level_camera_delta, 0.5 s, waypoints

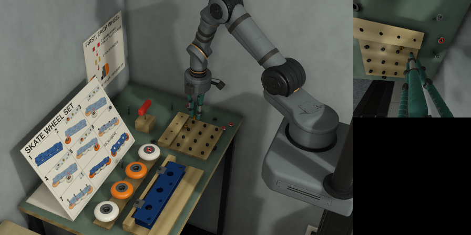R 91 1246 1449, 0 100 0, -48 0 88, 17. Base. Camera 1304, 1 66 75, 100 -1 0

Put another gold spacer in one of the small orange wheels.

R386479349500540499483 B500500500
